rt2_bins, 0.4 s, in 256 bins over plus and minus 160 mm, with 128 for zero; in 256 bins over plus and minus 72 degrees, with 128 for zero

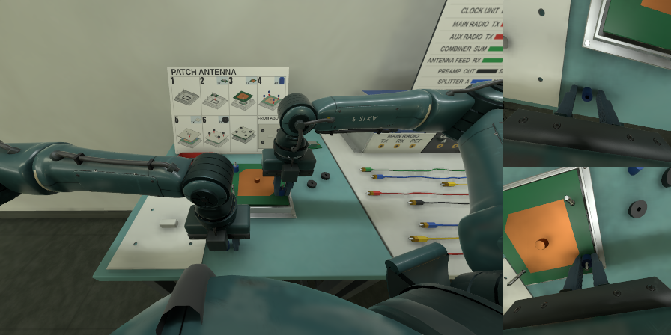R 364 -180 854, 0 0 -100, -27 -96 0, 17. L 283 -13 815, 0 0 -100, -27 -96 0, 36. Base. Head -16 42. Camera 110 -23 1194, 71 -21 -67, -28 -96 0

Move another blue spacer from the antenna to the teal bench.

0 128 128 137 128 128 128 227 131 128 164 128 128 128 172 128 128 128 128 128
